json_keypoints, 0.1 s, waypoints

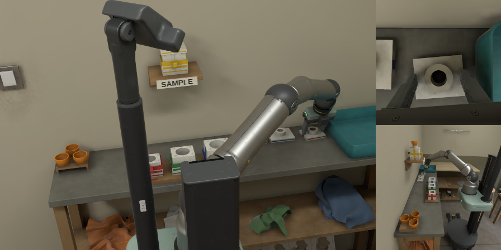R 560 -529 28, 37 3 -93, 9 -100 0, 66. Base. Camera -904 127 936, 87 -10 -49, -14 -99 -6
{"arm": {"points": [515.5, -533.4, 139.8, 556.1, -486.7, 28.4, 564.1, -571.9, 28.5]}, "base": [0.0, 0.0, 0.000]}

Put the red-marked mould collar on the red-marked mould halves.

{"arm": {"points": [516.7, -532.9, 141.5, 556.2, -486.8, 29.5, 563.7, -572.1, 29.8]}, "base": [-0.1, -0.2, 0.000]}
